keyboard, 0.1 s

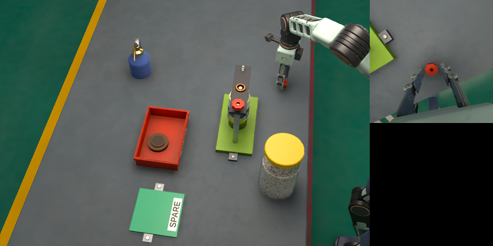R 318 1372 1210, 0 100 -1, 41 0 91, 53. Camera 1416, -3 80 59, 100 4 0

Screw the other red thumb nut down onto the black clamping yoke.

> f6
